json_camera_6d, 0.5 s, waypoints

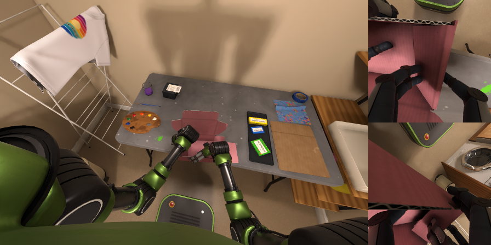R 76 216 886, -63 47 62, -55 30 -78, 64, tips 0 -34 143, 12 42 146, -12 52 146. L -11 148 906, 14 40 91, -99 0 15, 35, tips 0 29 144, 12 -25 145, -12 -21 144. Base. Camera 1650, 0 -56 -83
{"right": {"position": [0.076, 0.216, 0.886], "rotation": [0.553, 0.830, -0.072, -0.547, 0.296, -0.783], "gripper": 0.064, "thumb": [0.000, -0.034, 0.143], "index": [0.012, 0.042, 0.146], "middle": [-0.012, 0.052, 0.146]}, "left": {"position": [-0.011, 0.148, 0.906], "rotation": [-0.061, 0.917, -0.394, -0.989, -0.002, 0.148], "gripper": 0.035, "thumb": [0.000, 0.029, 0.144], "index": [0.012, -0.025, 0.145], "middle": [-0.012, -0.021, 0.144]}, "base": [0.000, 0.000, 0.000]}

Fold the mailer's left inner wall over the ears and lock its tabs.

{"right": {"position": [0.075, 0.226, 0.893], "rotation": [0.540, 0.835, -0.107, -0.552, 0.255, -0.794], "gripper": 0.072, "thumb": [0.000, -0.046, 0.145], "index": [0.012, 0.043, 0.146], "middle": [-0.012, 0.043, 0.147]}, "left": {"position": [-0.016, 0.170, 0.921], "rotation": [-0.059, 0.907, -0.417, -0.985, 0.014, 0.170], "gripper": 0.000, "thumb": [0.000, 0.008, 0.139], "index": [0.012, -0.010, 0.142], "middle": [-0.012, -0.007, 0.142]}, "base": [0.000, 0.000, 0.000]}
